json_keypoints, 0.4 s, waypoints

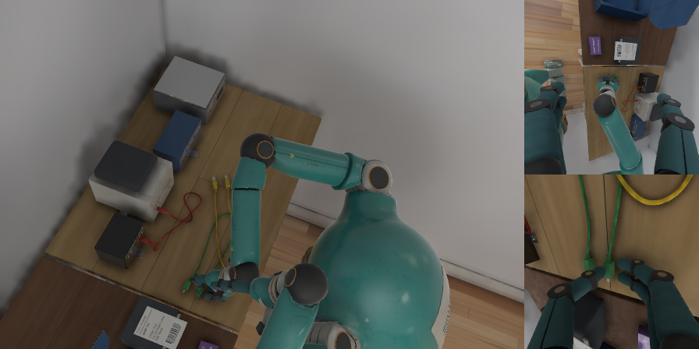R 408 137 848, 41 3 -91, -91 0 -41, 16, tips 0 -17 146, 12 15 147, -12 16 147. L 278 227 1185, 38 0 -92, 92 0 38, 126, tips 0 75 145, 12 -74 147, -12 -74 147. Base. Camera 253 540 2221, 8 -51 -86, -94 -33 11
{"right": {"points": [358.0, 132.6, 957.5, 423.9, 136.7, 855.7, 391.6, 136.8, 841.0], "thumb": [0.0, -17.1, 145.5], "index": [11.5, 15.5, 146.8], "middle": [-11.5, 15.7, 146.7]}, "left": {"points": [231.7, 227.8, 1296.2, 345.2, 227.2, 1213.4, 210.2, 227.7, 1157.4], "thumb": [0.0, 75.1, 145.4], "index": [11.5, -74.0, 146.6], "middle": [-11.5, -74.0, 146.6]}, "base": [0.0, 0.0, 0.000]}

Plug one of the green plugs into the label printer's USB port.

{"right": {"points": [368.5, 131.1, 950.2, 433.2, 135.6, 847.6, 400.0, 135.7, 833.1], "thumb": [0.0, -17.6, 145.5], "index": [11.5, 16.0, 147.1], "middle": [-11.5, 16.5, 147.0]}, "left": {"points": [232.6, 228.0, 1296.5, 345.8, 226.1, 1213.3, 210.7, 228.7, 1157.7]}, "base": [-0.2, -0.3, 0.000]}
